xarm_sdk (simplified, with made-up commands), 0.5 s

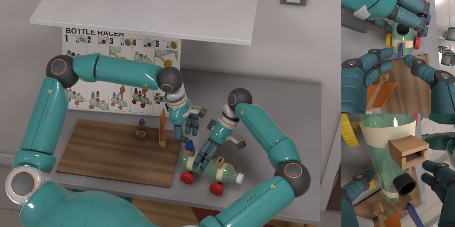R 481 -109 77, -42 28 -86, -90 2 44, 75, tips 0 -47 145, 12 45 146, -12 45 147. L 481 -53 173, 10 -18 -98, -99 1 -11, 16, tips 0 17 145, 12 -16 146, -12 -16 146. Camera -494 -503 1362, 62 32 -71, 43 -90 -3
right.set_servo_cartesian([481.4, -108.6, 77.1, 152.8, 13.9, -98.3])
right.set_gripper_position(508)
right.move_thumb(0.0, -47.2, 145.5)
right.move_index(11.5, 45.1, 146.4)
right.move_middle(-11.5, 45.4, 146.7)
left.set_servo_cartesian([480.8, -53.0, 172.8, -173.8, -10.3, -91.8])
left.set_gripper_position(109)
left.move_thumb(0.0, 17.5, 145.2)
left.move_index(11.5, -15.7, 146.4)
left.move_middle(-11.5, -15.8, 146.4)

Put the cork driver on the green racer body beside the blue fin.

right.set_servo_cartesian([501.2, -53.4, 150.2, 158.6, 6.2, -113.1])
right.set_gripper_position(513)
right.move_index(11.5, 45.5, 146.3)
right.move_middle(-11.5, 46.5, 146.6)
left.set_servo_cartesian([410.4, 28.7, 218.3, -173.8, -10.3, -91.3])
left.set_gripper_position(113)
left.move_thumb(0.0, 17.1, 145.2)
left.move_index(11.5, -16.4, 145.8)
left.move_middle(-11.5, -16.2, 146.6)
